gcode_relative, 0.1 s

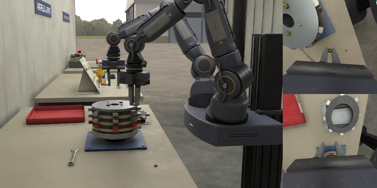R 488 -297 1039, 0 1 -100, -100 0 0, 33. L 417 101 1023, 0 -1 -100, -83 56 -1, 12. Base. Camera 520 1378 1289, -10 -98 -18, -99 10 0

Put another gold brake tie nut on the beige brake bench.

T2 G91 G1 X-11.7 Y19.5 Z-1.8 A-0.2 B-0.1 C-7.7 S7.7
